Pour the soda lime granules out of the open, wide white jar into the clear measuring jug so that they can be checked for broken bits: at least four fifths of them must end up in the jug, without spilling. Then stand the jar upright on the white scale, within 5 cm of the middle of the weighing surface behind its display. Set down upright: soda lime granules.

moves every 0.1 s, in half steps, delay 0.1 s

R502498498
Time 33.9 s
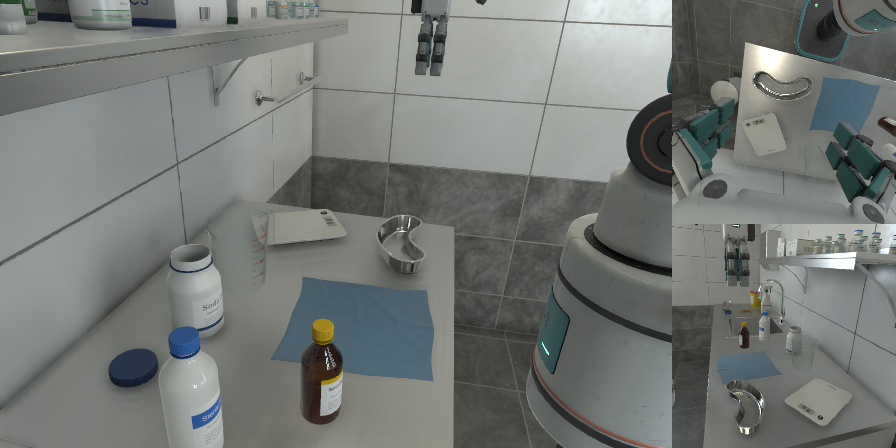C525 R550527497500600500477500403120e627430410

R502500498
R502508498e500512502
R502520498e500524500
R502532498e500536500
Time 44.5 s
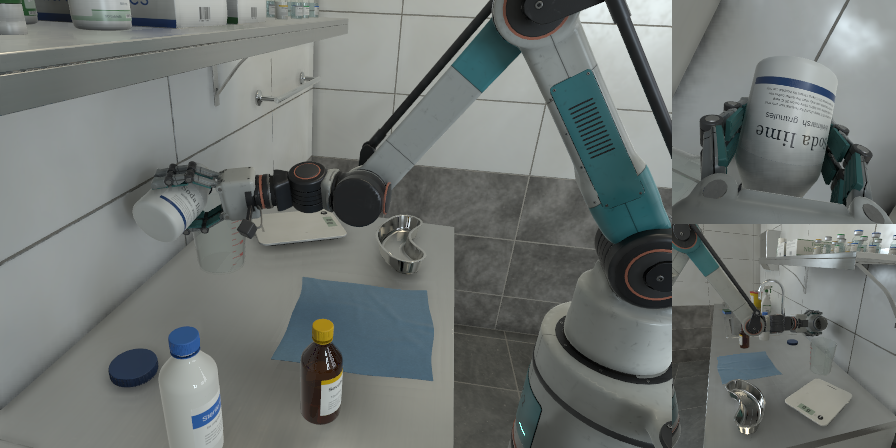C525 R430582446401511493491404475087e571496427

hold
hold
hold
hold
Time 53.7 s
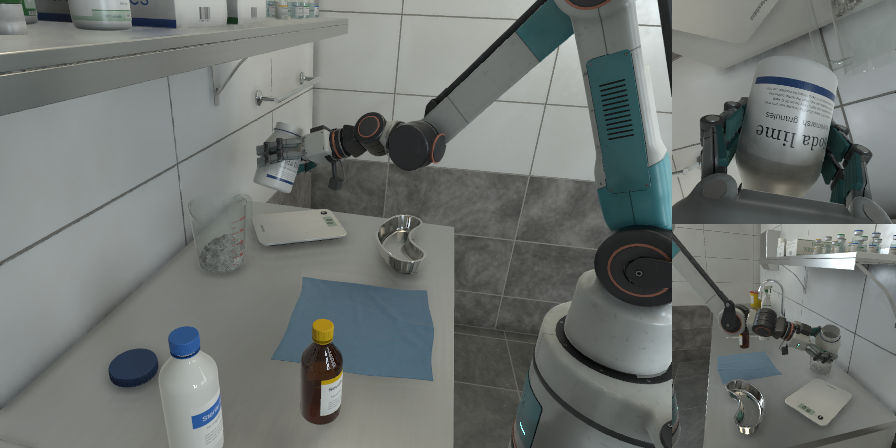C525 R471584512414537535450456425087e595486435

R522552526528504479500
R519552522528504479500
R516552515528504479500
R511554508528502481500
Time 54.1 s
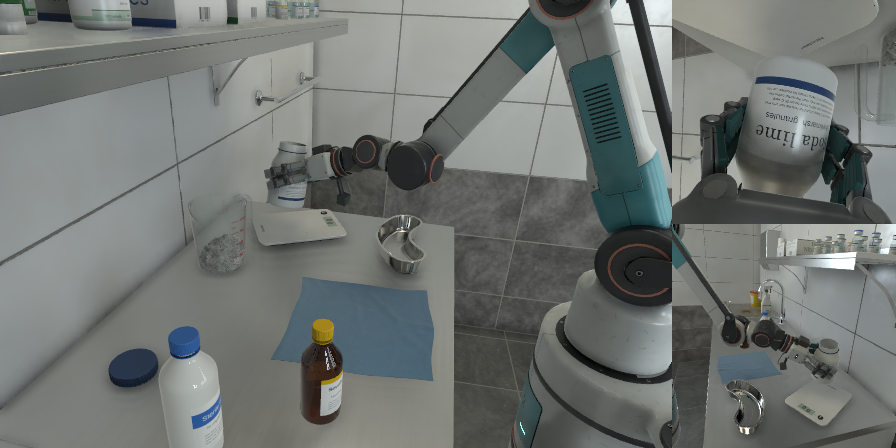C525 R475596518422541547443483420087e589490439

R505552505523502484500
R504548501512502490500
R502540498
R502528498
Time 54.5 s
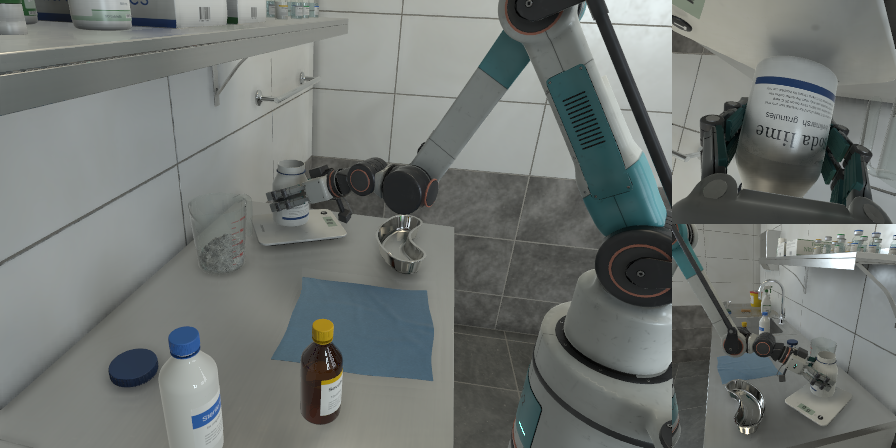C525 R476608519426542553441500419087e581495443

R502516498
hold
R502500498
hold
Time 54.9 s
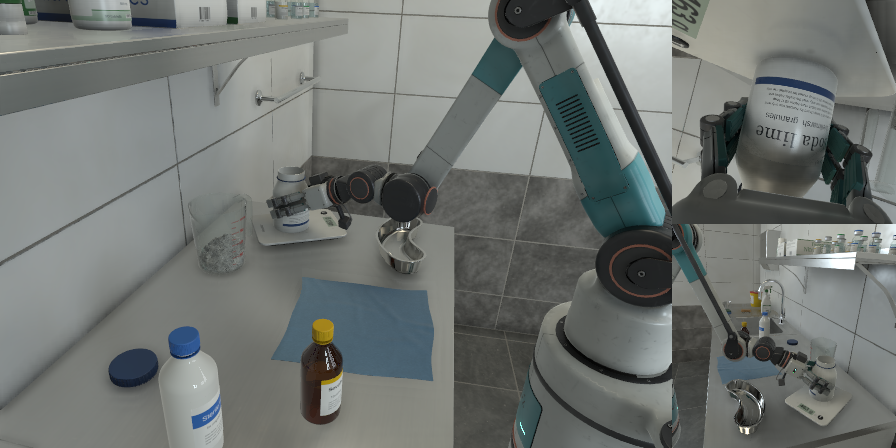C525 R476611519427542553441500419087e578498445

hold
R500500500500500500533
R502500498
R514492488
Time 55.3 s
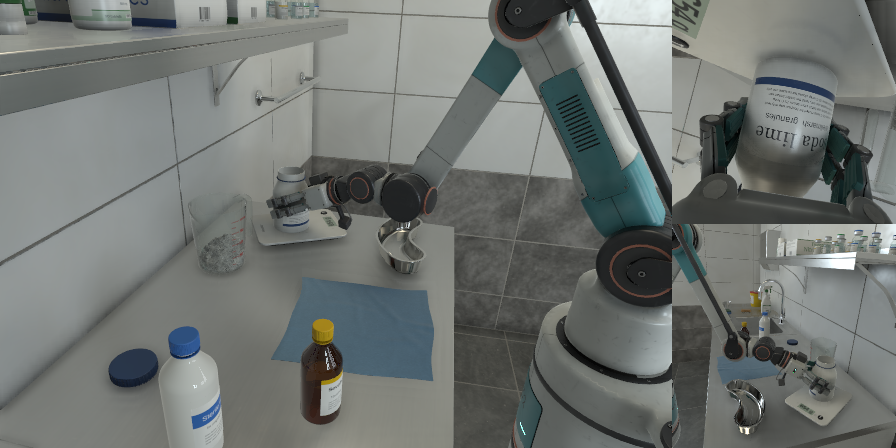C525 R476611519427542553441500419092e578498445

R532476477500498500500
R553462463
R565454455
R568448451
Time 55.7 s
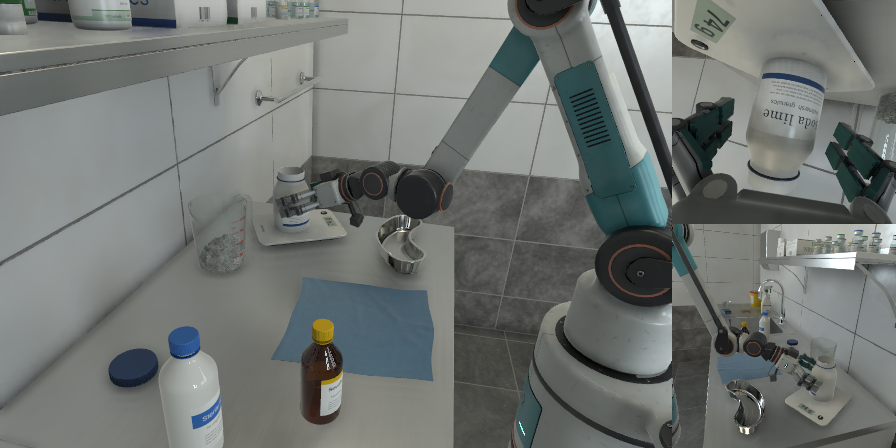C525 R485606513426542553442500419120e583493442

R565448455
R551456464
R535468476
R519482487
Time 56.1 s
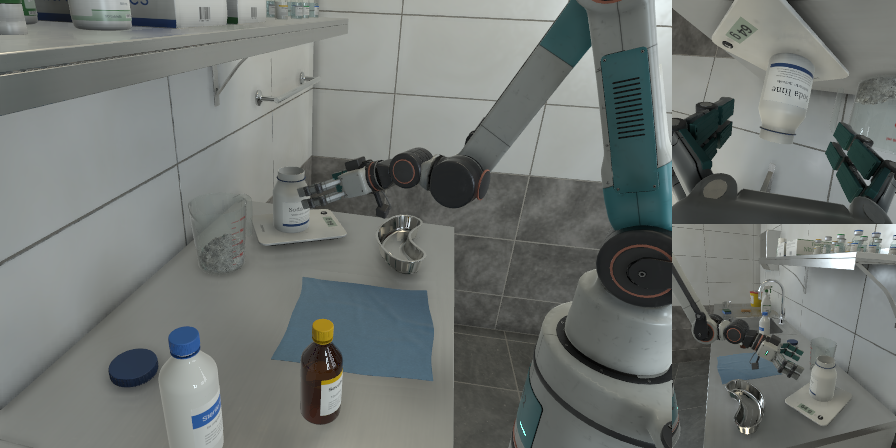C525 R497596504426542553442500419120e598484431

hold
hold
hold
hold
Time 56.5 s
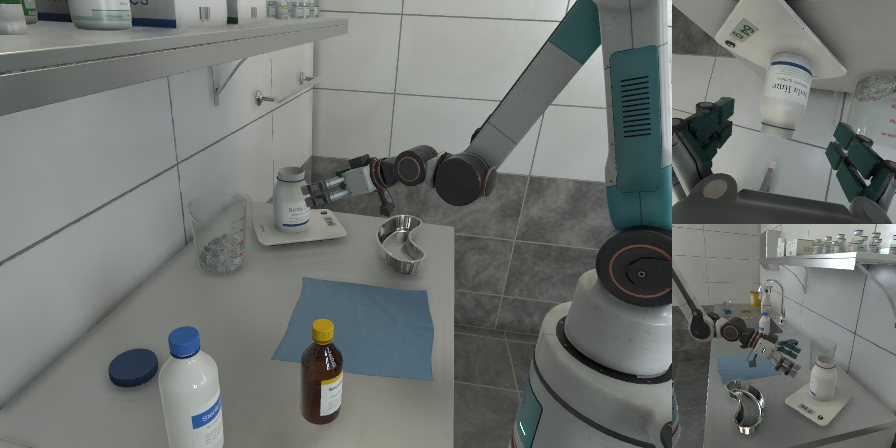C525 R498595503426542553442500419120e601483428

hold
hold
hold
hold
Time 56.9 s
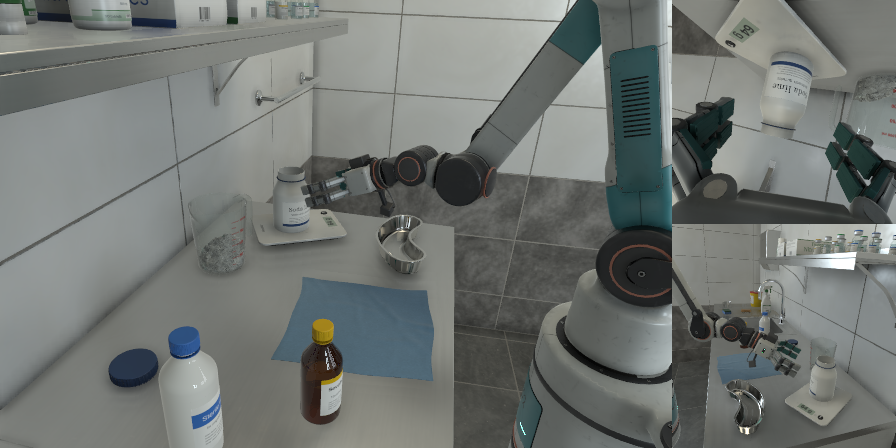C525 R498595503426542553442500419120e601483428

hold
hold
hold
hold
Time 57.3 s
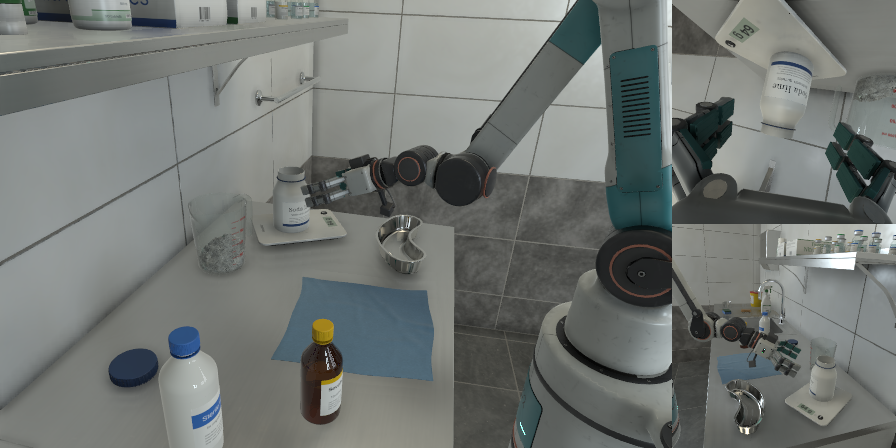C525 R498595503426542553442500419120e601483428

done
